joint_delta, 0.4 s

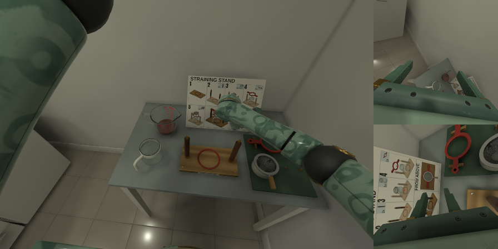R joints 63 15 -70 68 49 -104 -15, 632 -183 195, 53 -41 -74, -85 -25 -46, 40. L joints 122 -23 64 138 50 125 -108, 309 455 573, 68 28 -67, 64 -67 37, 110. Torso joints 408. Base. Head 6 47. Camera 123 8 685, 68 7 -73, 10 -100 0

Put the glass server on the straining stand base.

R540476399499493443256500 L500499500500500500500500 B500500500
